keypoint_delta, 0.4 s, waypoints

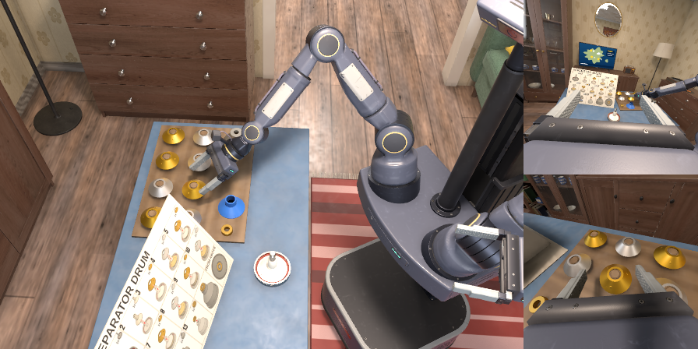R -193 1137 890, -76 57 -30, -37 0 93, 90. L 369 801 438, -96 7 27, 26 -8 96, 110. Base. Camera 1213, 0 78 62, 100 0 0

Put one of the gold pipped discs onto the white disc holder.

R495501506500500500501500501 L501500500 B500500500
